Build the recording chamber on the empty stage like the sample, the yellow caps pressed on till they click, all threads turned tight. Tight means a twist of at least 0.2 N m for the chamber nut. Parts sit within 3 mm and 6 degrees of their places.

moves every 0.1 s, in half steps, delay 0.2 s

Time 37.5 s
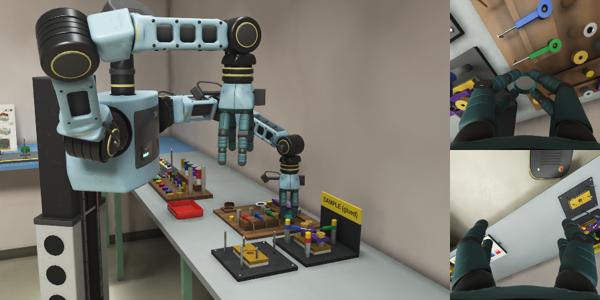C512 R506548472500600500516500599112t519434631i519566631m481566631r481434631e435498444 L552625609500600500507500600011t519513630i519486630m481482631r481518631e498546657

L433474388500546500500e531480463
L428498380501550502500t500493498e541490450
L427510378501552502500e547500439
L426514377500552500500e549504428
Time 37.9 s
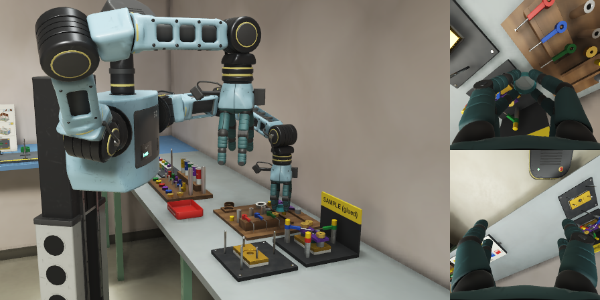C512 R506548472500600500516500599112t519434631i519566631m481566631r481434631e435498444 L543616594501600500529500596011t519513631i519486630m481483631r481518631e500542655

L426514377498552501500
L426516377498550501500
L426514377498550501500
L432522387498548501500
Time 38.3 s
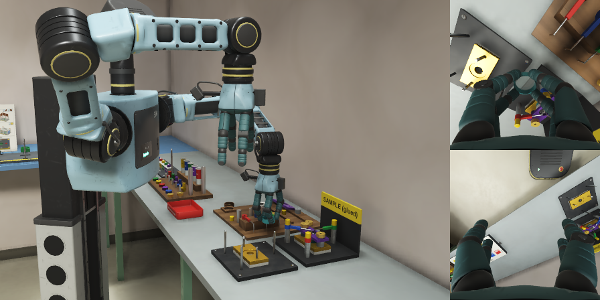C512 R506548472500600500516500599112t519434631i519566631m481566631r481434631e435498444 L531619573500600501556499583010t519513630i519486630m481483631r481518631e507542644

L442536402498542501500
L456546428498530501500
L474546460
L488536484497508499500
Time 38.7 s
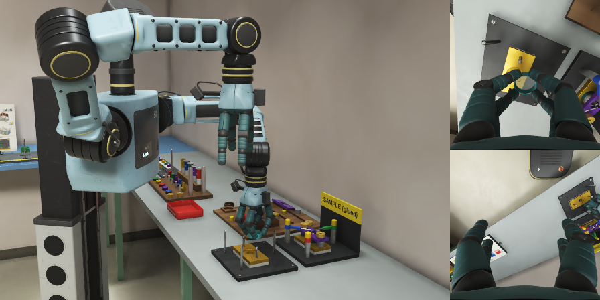C512 R506548472500600500516500599112t519434631i519566631m481566631r481434631e435498444 L521623554500600501576499565010t519513630i519486630m481483631r481518631e514544628

hold
Lt499496498i501508497m501509497r501490496
Lm501509497r501490496
L498500501i501508497m501509497r501490496
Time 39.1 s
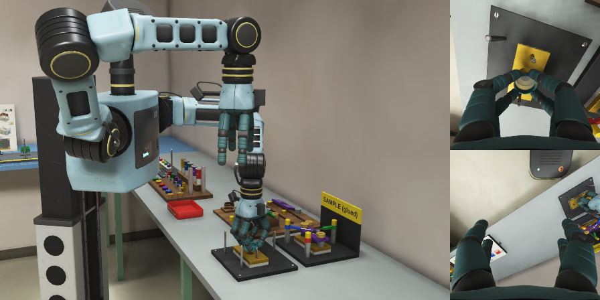C512 R506548472500600500516500599112t519434631i519566631m481566631r481434631e435498444 L519629551500600500579500561010t519513630i519486630m481483631r481518631e515548623

Li501507497m501509497r501490496
hold
hold
hold
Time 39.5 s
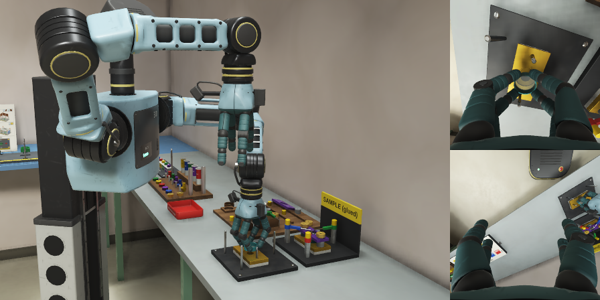C512 R506548472500600500516500599112t519434631i519566631m481566631r481434631e435498444 L518629551500600500579500561011t519514630i519486630m481483631r481518631e515548623

L499500503
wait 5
L498504504
L497510507503500501500
L497510507
hold
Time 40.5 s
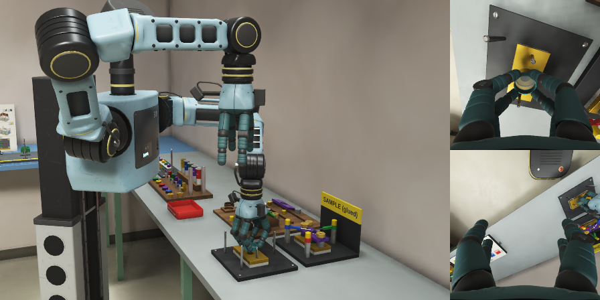C512 R506548472500600500516500599112t519434631i519566631m481566631r481434631e435498444 L519630551500600500579500561011t519513630i519486630m481482631r481518630e515548623

L497502502
hold
hold
hold
L498502501
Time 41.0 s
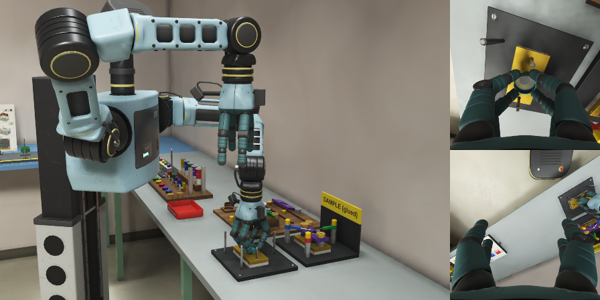C512 R506548472500600500516500599112t519434631i519566631m481566631r481434631e435498444 L518631552500600501579499561011t519513630i519486630m481482631r481518630e515549623

L500504500e501496494
L500508500499500498500
L500508500
L498506501t499496499i501508498m501510497r501490497
hold
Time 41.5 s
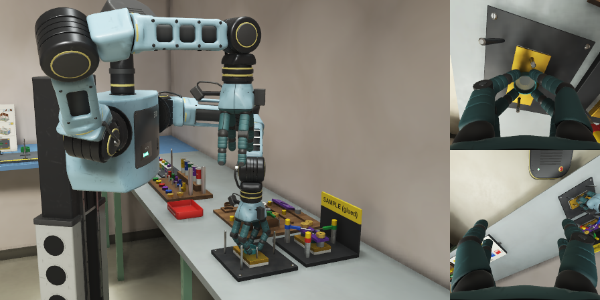C512 R506548472500600500516500599112t519434631i519566631m481566631r481434631e435498444 L518632551500600501579500561011t519513630i519486630m481482631r481518630e516549622

Li501509497m501510496r501489496
Lt499494498i501510496m501511496r501487496
Lt499493497i501511495m501513495r501486495
Lt499492497i501512495m501513495r501485494
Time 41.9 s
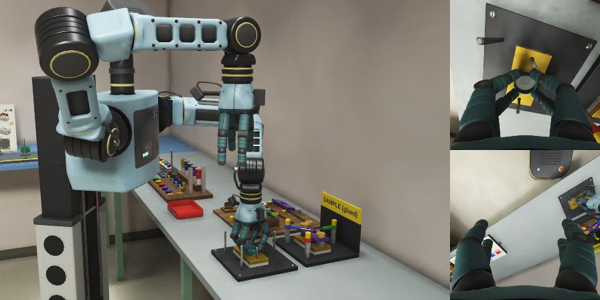C512 R506548472500600500516500599112t519434631i519566631m481566631r481434631e435498444 L518632551500600501579499561012t519514631i519486631m481483630r481518631e516549622

Lt500496499i501506498m501507498r501492498
Lt500501500i500499500m500499500r500501500
Lt500503500i500497500m500498500r500502500
Lt500505500i500496500m500496500r500504500
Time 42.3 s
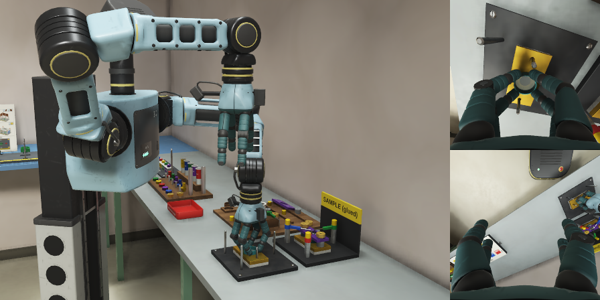C512 R506548472500600500516500599112t519434631i519566631m481566631r481434631e435498444 L518632551500600501579499561011t519514630i519487630m481483630r481518630e516549622

Lt500508500i500493500m500494500r500506500
Lt500508500i500492500m500492500r500507500
Lt500507501i500491501m500492501r500507501
Lt500502501i500493501m500493501r500506501
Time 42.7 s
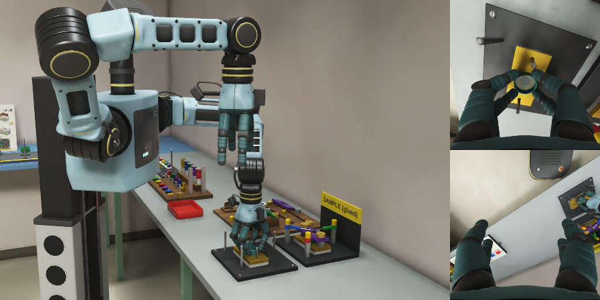C512 R506548472500600500516500599112t519434631i519566631m481566631r481434631e435498444 L518632551500600501579499561020t519519631i519483630m481480630r481521631e516549622

Li500496501m500499501r500499500
Lt500497499i500505499m500505500r500494499
Lt500493498i500513497m500512498r500487497
Lt500490497i500518495m500516496r500484496
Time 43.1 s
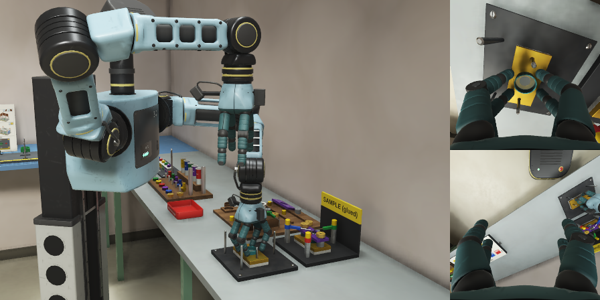C512 R506548472500600500516500599112t519434631i519566631m481566631r481434631e435498444 L518632551500600501579499561033t519524631i519475631m481474631r481528631e516549622

Lt500502501i500498501m500500501r500501501
Li500492502
Lt500507502i500490502m500492502r500506502
L499496503i500494501m500493502r500505501
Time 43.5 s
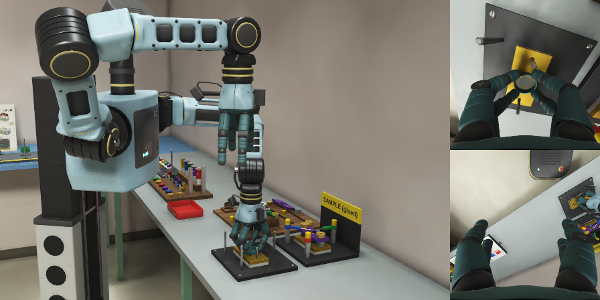C512 R506548472500600500516500599112t519434631i519566631m481566631r481434631e435498444 L518632551500600501579499561017t519518630i519485629m481483629r481518630e516549622

L498480504500502500500m500493501r500504501
L499460510500506500500i500499500r500502500
L503436527498518501500t500499500i500501500m500499500r500499500
L507426552497536499500m500502500
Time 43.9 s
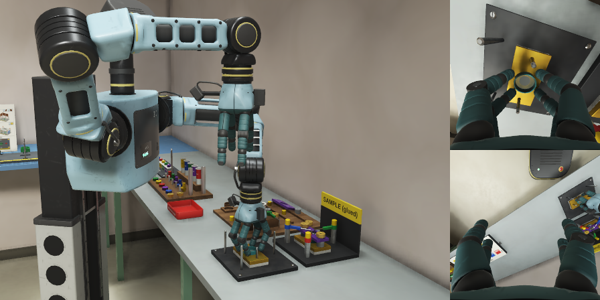C512 R506548472500600500516500599112t519434631i519566631m481566631r481434631e435498444 L518632551500600501579499561032t519524631i519476631m481476632r481524631e516549622

L513440587497560499500
L518462617497580499500
L522486634497592499500
L523498640497598499500
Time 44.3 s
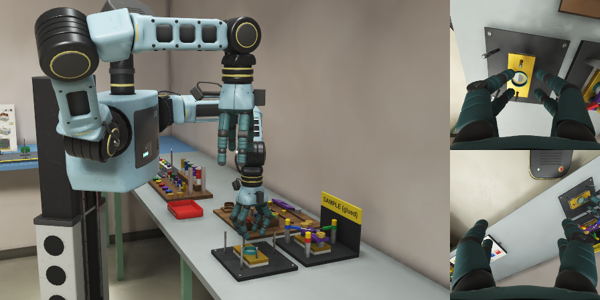C512 R506548471500600500516500599112t519434631i519566631m481566631r481434631e435498444 L520621558501600499589500546031t519523631i519476631m481475632r481524631e513543632

L523504642497600499500
L523504642496602500500e411504605
L523504642496602500500e409502592
L523504642497600502500
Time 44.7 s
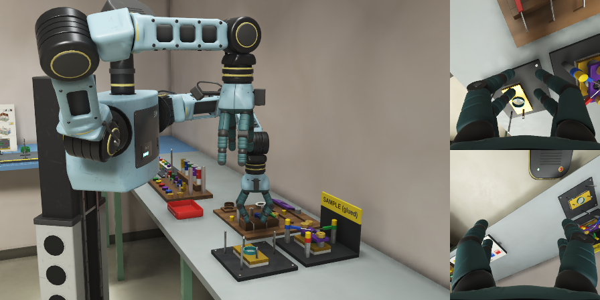C512 R506548472500600500516500599112t519434631i519566631m481566631r481434631e435498444 L524619581500600497600500493030t519523631i519477631m481476632r481523631e502542652

L523504642498600501500
L523506642499600503500
L523506642499600503500
L524506641499600503500
